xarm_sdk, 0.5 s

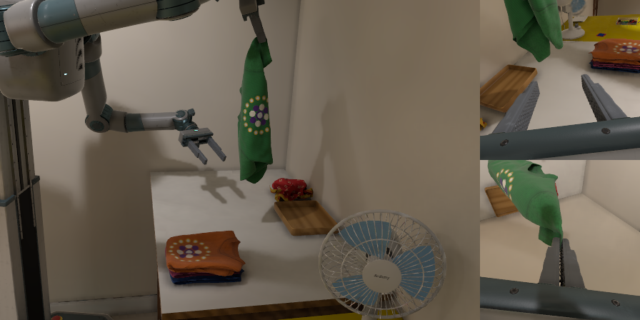R 691 136 1450, 33 54 -77, -8 83 55, 3. L 543 265 989, 59 -72 -36, -78 -63 0, 73. Base. Camera 671 -1387 1539, -2 95 -32, 100 4 5
right.set_servo_cartesian([690.6, 136.1, 1449.6, 144.5, 18.6, 172.9])
right.set_gripper_position(21)
left.set_servo_cartesian([543.2, 264.5, 989.0, -180.0, -68.6, -51.0])
left.set_gripper_position(487)
base.move(0.0, 0.0, 0.0)

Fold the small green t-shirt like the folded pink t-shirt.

right.set_servo_cartesian([691.3, 135.8, 1449.5, 144.5, 18.6, 172.9])
right.set_gripper_position(0)
left.set_servo_cartesian([583.7, 248.3, 982.4, -179.3, -72.1, -58.3])
left.set_gripper_position(441)
